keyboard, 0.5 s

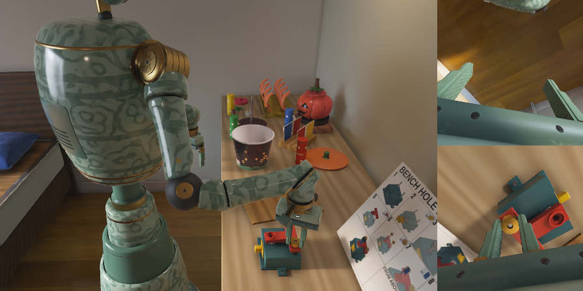R 193 678 688, 0 100 1, -91 -1 40, 25. L -135 742 1253, 0 100 0, -72 0 69, 110. Base. Camera 773, -1 48 88, 100 3 0

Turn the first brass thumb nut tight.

R> d1 e60 x5
